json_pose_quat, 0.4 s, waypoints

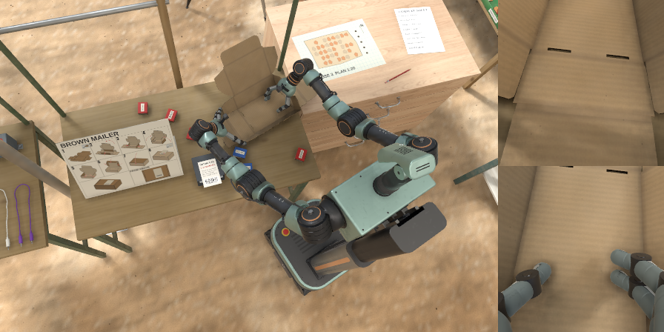R 642 -37 23, -2 55 -83, 98 16 8, 61, tips 0 -40 146, 12 38 146, -12 38 146. L 643 186 14, 2 -72 -70, -100 -7 4, 126, tips 0 102 126, 12 -102 129, -12 -102 129. Base. Camera 40 595 1601, 24 -22 -95, -54 -84 6
{"right": {"position": [0.642, -0.037, 0.023], "rotation": [0.195, -0.613, -0.735, -0.215], "gripper": 0.061, "thumb": [0.000, -0.040, 0.146], "index": [0.012, 0.038, 0.146], "middle": [-0.012, 0.038, 0.146]}, "left": {"position": [0.643, 0.186, 0.014], "rotation": [0.279, 0.678, -0.623, 0.272], "gripper": 0.126, "thumb": [0.000, 0.102, 0.126], "index": [0.012, -0.102, 0.129], "middle": [-0.012, -0.102, 0.129]}, "base": [0.000, 0.000, 0.000]}

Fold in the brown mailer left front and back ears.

{"right": {"position": [0.643, -0.037, 0.005], "rotation": [0.185, -0.614, -0.735, -0.221], "gripper": 0.046, "thumb": [0.000, -0.030, 0.146], "middle": [-0.012, 0.035, 0.147]}, "left": {"position": [0.645, 0.184, 0.018], "rotation": [0.279, 0.678, -0.623, 0.271], "thumb": [0.000, 0.093, 0.133], "index": [0.012, -0.093, 0.135], "middle": [-0.012, -0.093, 0.135]}}
